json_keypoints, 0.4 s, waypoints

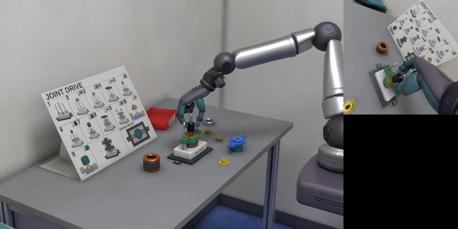R 556 74 119, 0 0 -100, 82 57 0, 25, tips 15 24 124, 23 65 125, 6 64 126, -10 40 66, -21 39 60. Base. Camera -253 1469 749, 50 -79 -35, -84 -54 0
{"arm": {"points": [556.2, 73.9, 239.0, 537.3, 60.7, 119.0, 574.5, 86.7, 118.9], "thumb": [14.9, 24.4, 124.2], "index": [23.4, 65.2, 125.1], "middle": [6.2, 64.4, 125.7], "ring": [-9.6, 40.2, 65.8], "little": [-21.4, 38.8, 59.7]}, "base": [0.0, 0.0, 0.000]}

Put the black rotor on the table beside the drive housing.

{"arm": {"points": [556.0, 73.8, 239.0, 544.5, 65.8, 119.1, 567.0, 81.5, 119.0], "thumb": [15.9, 28.9, 123.4], "index": [23.5, 62.7, 124.3], "middle": [6.2, 60.5, 123.7], "ring": [-9.6, 40.2, 62.8], "little": [-20.4, 38.8, 56.7]}, "base": [-0.1, 0.0, 0.000]}
